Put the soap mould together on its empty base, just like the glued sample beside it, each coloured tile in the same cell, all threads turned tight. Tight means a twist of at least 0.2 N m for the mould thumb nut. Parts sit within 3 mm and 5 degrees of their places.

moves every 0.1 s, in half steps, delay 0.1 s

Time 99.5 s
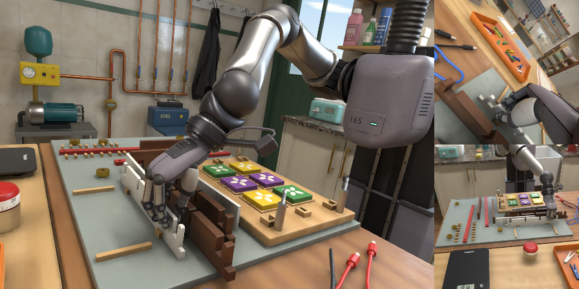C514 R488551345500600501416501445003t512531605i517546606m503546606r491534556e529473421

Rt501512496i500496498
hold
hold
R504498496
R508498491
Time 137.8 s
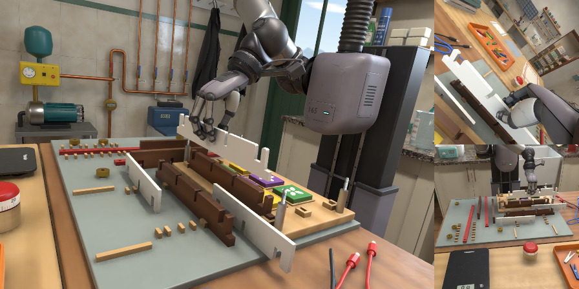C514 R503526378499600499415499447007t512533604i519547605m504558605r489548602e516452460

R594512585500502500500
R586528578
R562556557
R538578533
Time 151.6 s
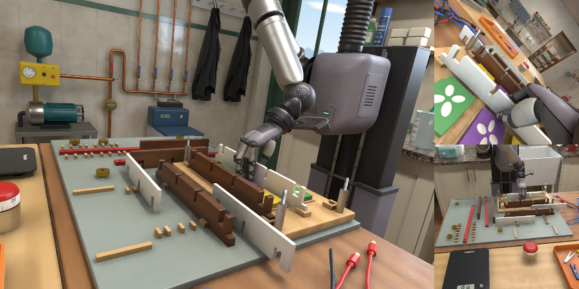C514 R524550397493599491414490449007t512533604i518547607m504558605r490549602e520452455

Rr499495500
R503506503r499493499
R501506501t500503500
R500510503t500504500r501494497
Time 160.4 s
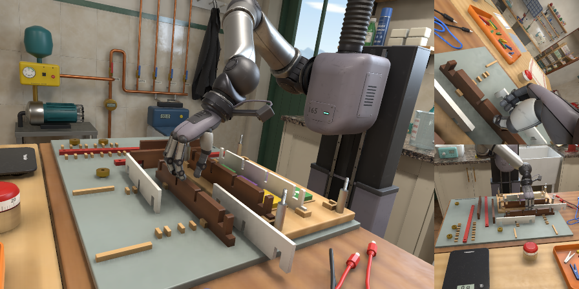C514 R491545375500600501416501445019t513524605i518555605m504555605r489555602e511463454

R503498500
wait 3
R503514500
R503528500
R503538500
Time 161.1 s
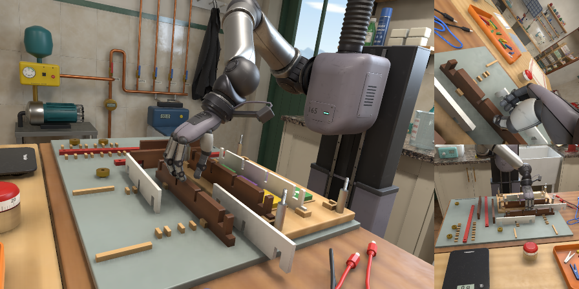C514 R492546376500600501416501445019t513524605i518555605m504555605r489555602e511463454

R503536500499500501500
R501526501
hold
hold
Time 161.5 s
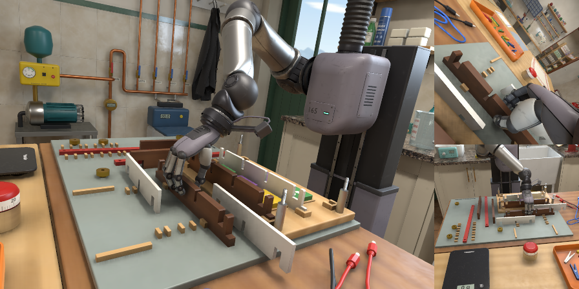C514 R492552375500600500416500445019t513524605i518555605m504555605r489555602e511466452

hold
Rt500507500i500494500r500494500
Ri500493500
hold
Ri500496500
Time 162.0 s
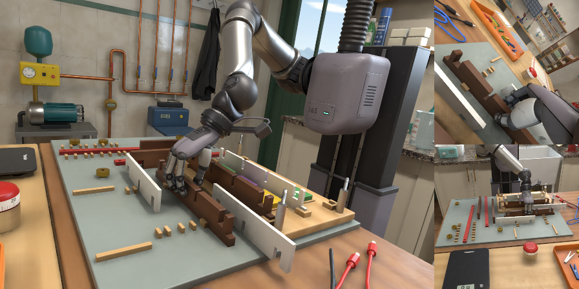C514 R492552376500600500416500445012t513528605i518550606m504555605r489551603e511466452

Rt501505498i500494499r500498499
Rt501508497i499492498r500497498
Rt501510496i499491497
Rt501512496i499490496r501497498
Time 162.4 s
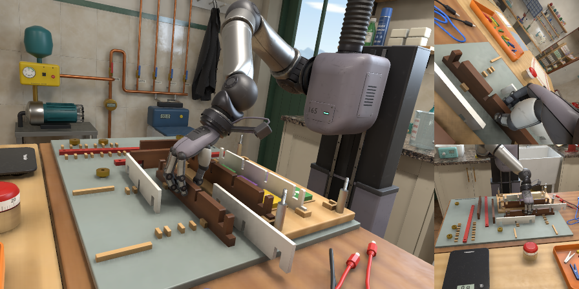C514 R491552376500600500416500445011t513528605i518549606m504555605r489549602e511466452

Rt501514495r501497499
Rt501515495i500492496
hold
hold
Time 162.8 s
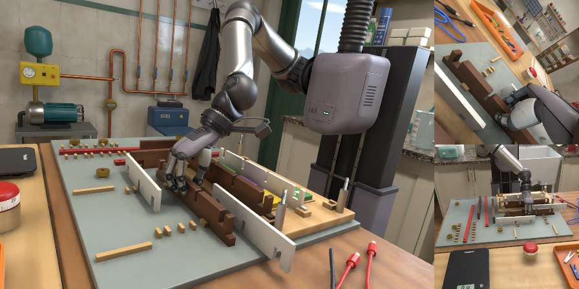C514 R491552376500600500416500445010t513529604i518549605m504555605r490549602e511466452

R503484500
R501466499
R503438500
R504416502
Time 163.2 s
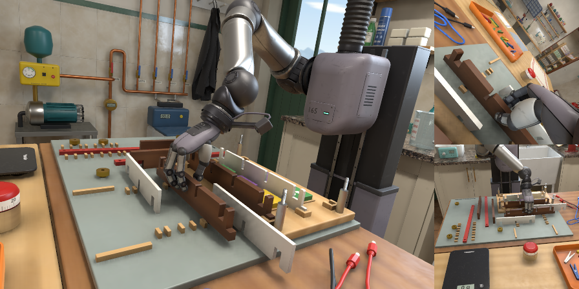C514 R491549375500600500416500445010t513530604i518549605m504555605r490549602e511465453

R512404508
R525404516
R549426531
R575452548
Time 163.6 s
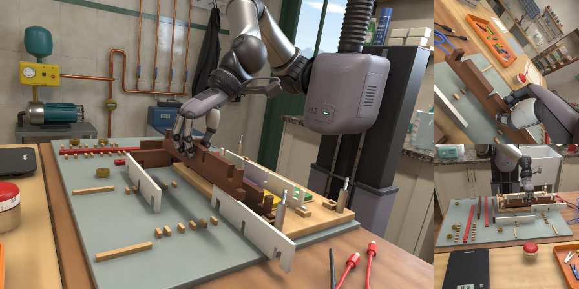C514 R494533377500600500416500445010t513530604i518549605m504555605r490549602e513457458

R593478559
R601492565501502501500
R604498565
R604500565
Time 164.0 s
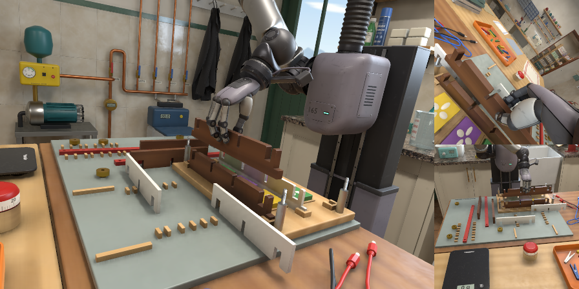C514 R510528388499600500416499446010t513530604i518549605m504555605r490549602e517448465

R604500565500500500500
R602500567
R601508565
R594520561500500500500
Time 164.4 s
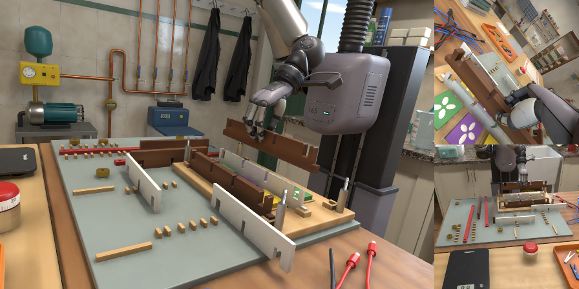C514 R528528400499600499416498446010t513530604i518549605m504555605r490549602e524441469

R574546547
R548566530
R525568516
R510554505
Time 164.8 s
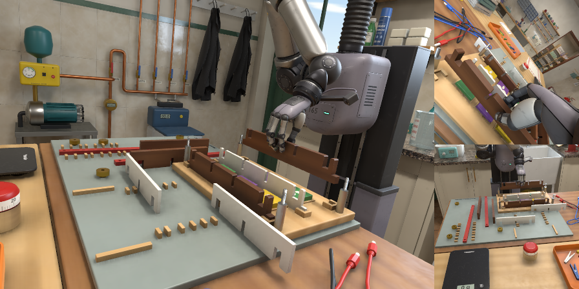C514 R540537408498600499416498446010t513530604i518549605m504555605r490549602e530439465

R504530502
hold
hold
R500500500
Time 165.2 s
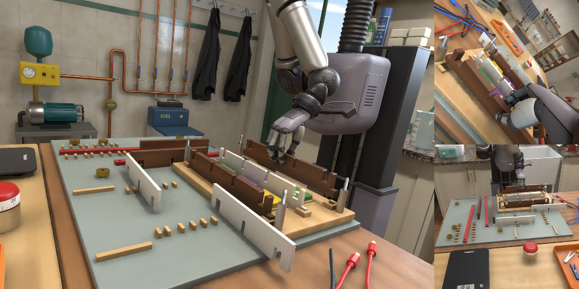C514 R541542408499600499416498446010t513530604i518549605m504555605r490549602e531442459

hold
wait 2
R501504501503496503500
R501508504504494504500
R501510504
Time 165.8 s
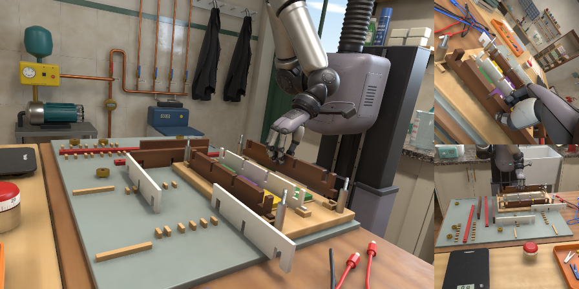C514 R541543408498600500416498445010t513530604i518549605m504555605r490549602e531442459

R501510501
R500508500
hold
R499502499
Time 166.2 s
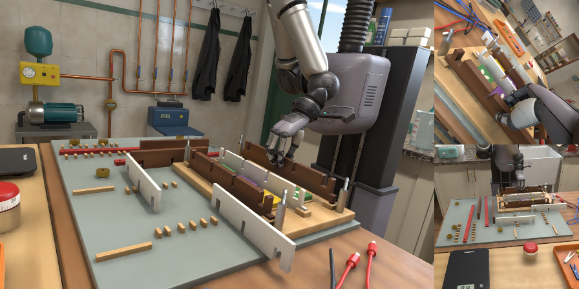C514 R541545409497600501417498444010t513530604i518549605m504555605r490549602e531442457

R497502497
R496502496
R499502496
R502502496
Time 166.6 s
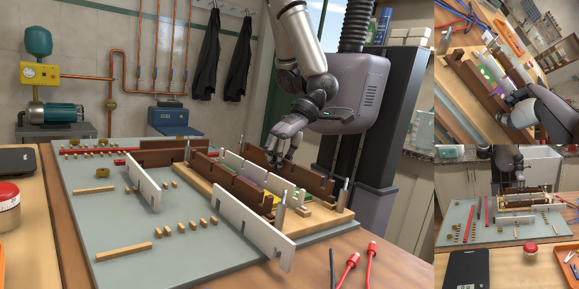C514 R540545408497600501417498444010t513530604i518549605m504555605r490549602e531443457

R504504496
hold
R506502500
hold
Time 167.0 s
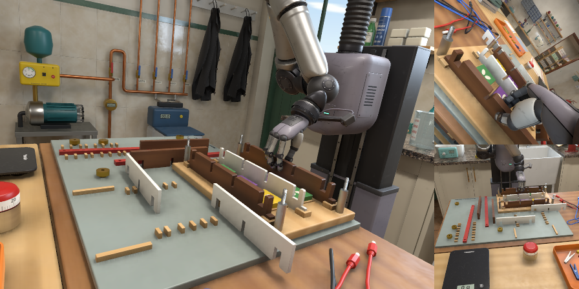C514 R541546408497600501417498444010t513530604i518549605m504555605r490549602e531443455

R505502503
R501502501
R499502501
R497504500
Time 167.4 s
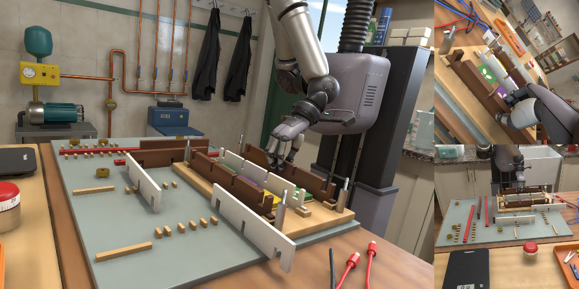C514 R541547408497600501417498444010t513530604i518550605m504555605r490549602e531444455

R499506501499500499500
R500506500
hold
hold
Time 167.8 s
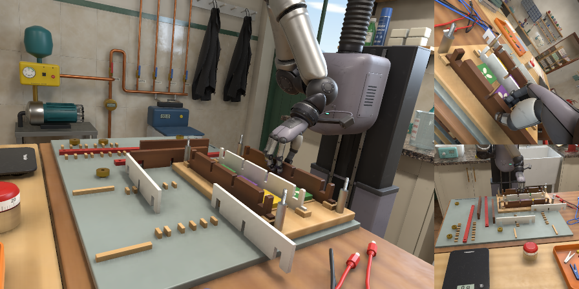C514 R541548408497600500417498444010t513530604i518550605m504555605r490549602e531444455

hold
hold
R500498500t499501500i500499500r500500501
R500494500t500499500i500499500r500499500
R500480500t500499500i500501500m500502500r500501500
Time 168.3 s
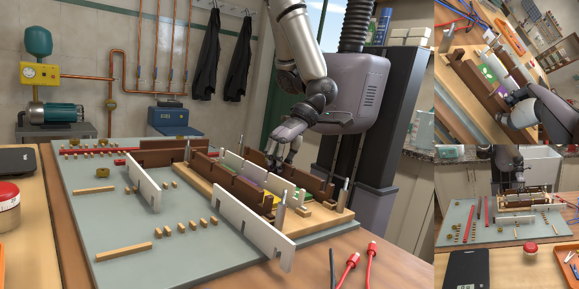C514 R541548408497600500418498444011t513529604i518550605m504555605r490550602e531444455

R496466504500504500500t500498500i500502500m500503500r500503499
R476454519499520499500t500497500i500504500m500505500r500505500
R451450538499538499500t500494500i500506500r500506500
R426464555499558499500m500501500r500505500
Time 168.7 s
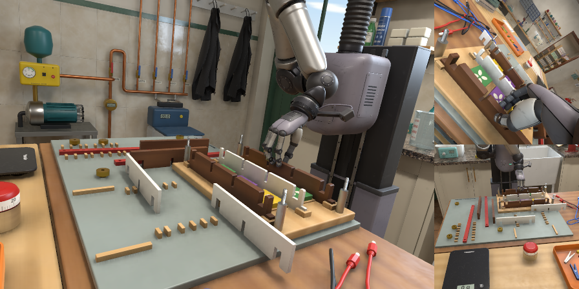C514 R539543409497600500415498447016t513526605i518552606m504558605r490552602e530441459

R410482567500572500500m500498500
R402496574500578500500i499501500m500497500
R399498577500580500500
R399500577500580500500
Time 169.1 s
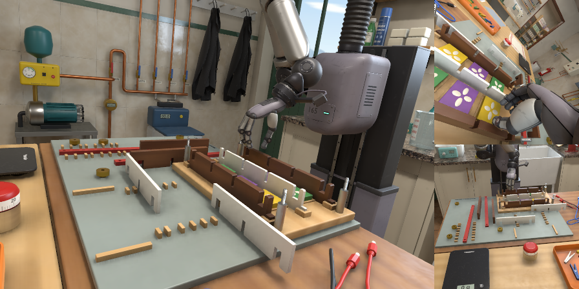C514 R524538420499600500401499484023t513522605i518557606m504558605r490557602e526439469

R398500578500582500500
R398500575500582500500
R398500575500582500500e474510534
R398500575501580501500
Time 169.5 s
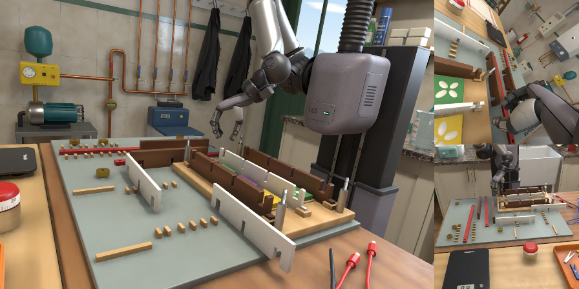C514 R506538434500600500406500534023t513522605i517557606m504557605r490557602e521440477

R401500575501578501500
R408508569501572501500
R422518559501564501500
R450530537500542500500
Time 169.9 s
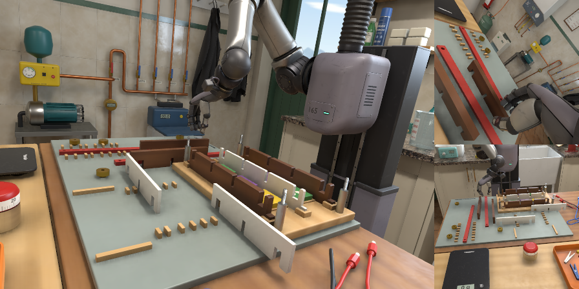C514 R488539447500600500433500574023t513522605i517557606m504557605r490557602e515443483

R478534517
R496526504
R503512500501500501500
hold
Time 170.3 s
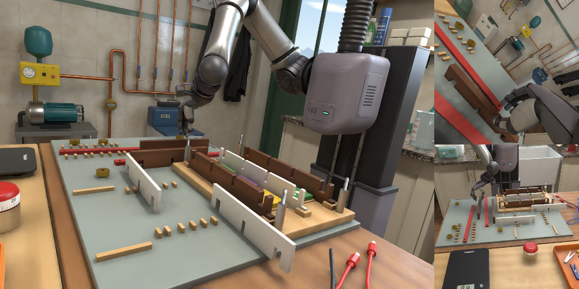C514 R481544452500600500448500585023t513522605i517557606m504557605r490557602e511448483

hold
hold
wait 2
R501514499
R501528499
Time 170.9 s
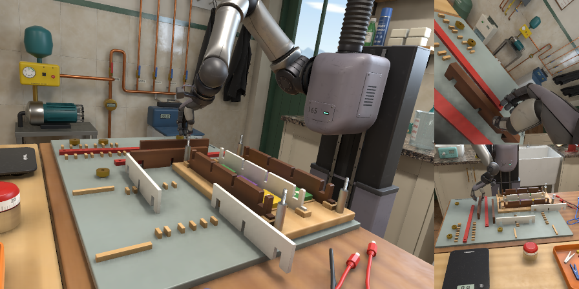C514 R481545452500600500448500585023t513522605i517557606m504557605r490557602e511448482

R501538499
R501536499
R501526499
hold
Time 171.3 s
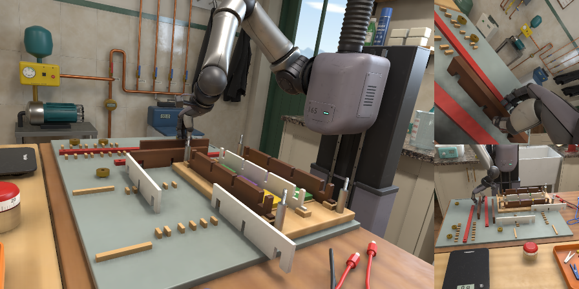C514 R481551452500600501448500585023t513522605i517557606m504557605r490557602e508451479

hold
hold
Rt501508500i500494500r500494500
Rt501509500i500491500r500492500
hold
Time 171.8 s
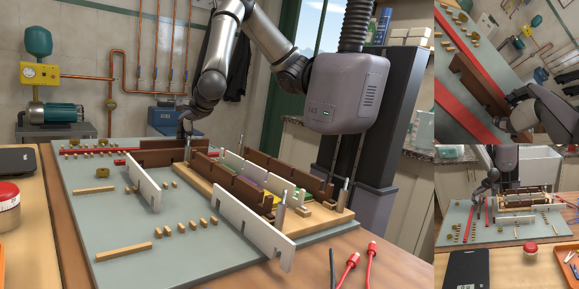C514 R481552452500600500448500585021t513523605i517556606m504557605r490556602e508452478

hold
Rt500504499i500496499
Rt500507498i500494498r500498500
Rt500509497i500492497r499497500
Rt499510497i500491497r499496500
Rt499512496i500490496
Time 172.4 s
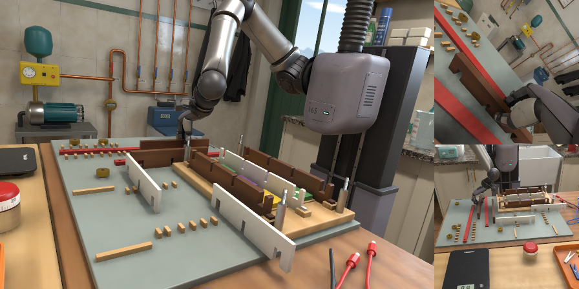C514 R481552452500600500448500585012t513529605i518549606m504557605r489550603e508452478

Rt499514496i499489496r501497499
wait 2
R503484500
R503464500
R504436499
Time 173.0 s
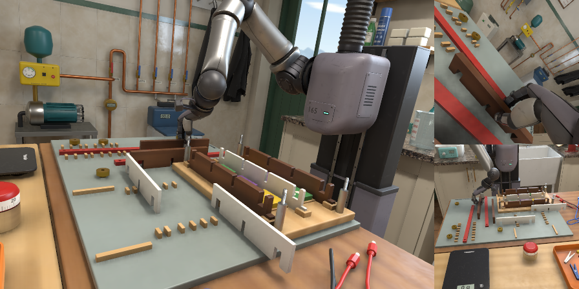C514 R481552452500600500448500585011t513529605i518549606m504557605r489549603e508452479

R504414499
R507402496
R515402489
R539418468
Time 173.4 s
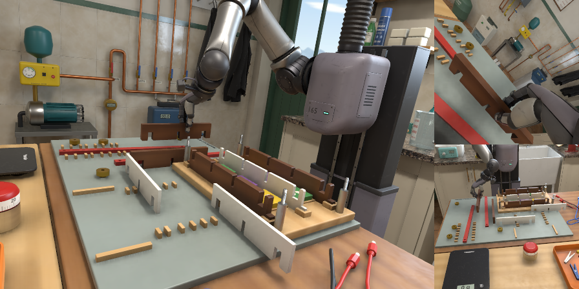C514 R481538452500600500448500585011t513529605i518549606m504557605r489549603e513445485

R561440448
R582466430501498501500
R591486422500498503500
R595496420500496503500e537490427
